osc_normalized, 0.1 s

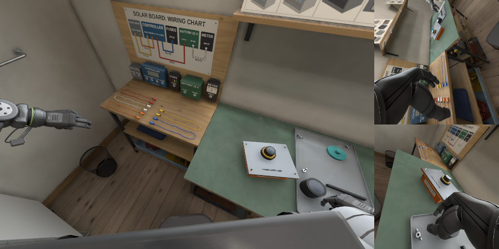R 140 -541 935, -3 10 -99, 95 31 1, 12, tips 13 22 105, 13 56 105, 5 36 63, -8 34 55, -18 33 50. L 496 401 1091, 42 3 -91, -9 100 0, 56, tips 13 -5 105, 20 -74 106, 5 -74 106, -8 -34 55, -18 -33 50. Base. Head -5 52. Camera 125 -6 1536, 61 -5 -79, -9 -100 0

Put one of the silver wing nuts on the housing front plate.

[-0.009, -0.010, -0.084, -0.035, -0.006, 0.022, 0.70, 0.000, 0.000, 0.000, 0.000, 0.000, 0.000, 0.000, 0.000, 0.000, 0.000, 0.000, 0.000, 0.000, 0.000, 0.000, 0.000, 0.000, 0.000, 0.000, 0.000, 0.000, -0.40, 0.000, 0.000, 0.000, 0.000, 0.000, 0.000, 0.000, 0.000, 0.000, 0.000, 0.000, 0.000, 0.000, 0.000, 0.000, 0.000, 0.000, 0.000, 0.000, 0.000]
